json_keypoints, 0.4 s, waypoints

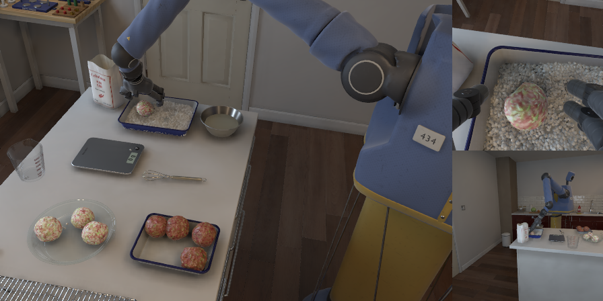R 28 -1085 982, -50 -27 -82, -47 88 -1, 98, tips 0 -61 176, 15 60 178, -15 59 178. Base. Camera 1088 -61 1890, -67 -40 -62, -55 83 6
{"arm": {"points": [88.1, -1052.4, 1080.3, 55.9, -1137.4, 982.1, 0.5, -1032.9, 981.1], "thumb": [0.0, -61.2, 176.4], "index": [15.2, 59.6, 178.2], "middle": [-15.2, 59.5, 178.1]}, "base": [0.0, 0.0, 0.000]}

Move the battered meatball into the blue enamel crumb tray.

{"arm": {"points": [107.1, -1020.6, 1044.7, 68.9, -1129.7, 977.3, -7.1, -1039.0, 977.3], "thumb": [0.0, -60.7, 176.6], "index": [15.2, 59.1, 178.5], "middle": [-15.2, 59.8, 178.1]}, "base": [0.0, 0.0, -0.001]}
